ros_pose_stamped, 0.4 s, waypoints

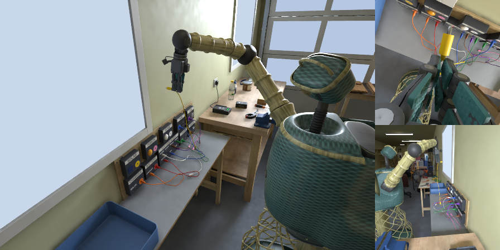R 678 -107 606, 15 -2 -99, -8 -100 0, 5. Base. Camera 325 843 942, 27 -84 -48, -96 -29 -2
pose: {position: {x: 0.6784, y: -0.1068, z: 0.6058}, orientation: {x: 0.996, y: -0.042, z: 0.074, w: 0.005}}
gripper: {position: 0.0048}
base: {forward: 0.0000, left: 0.0000, turn_left: 0.000}

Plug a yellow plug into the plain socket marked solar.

pose: {position: {x: 0.6978, y: -0.0116, z: 0.5553}, orientation: {x: 0.996, y: -0.063, z: 0.059, w: 0.003}}
gripper: {position: 0.0000}
base: {forward: 0.0001, left: 0.0000, turn_left: 0.000}
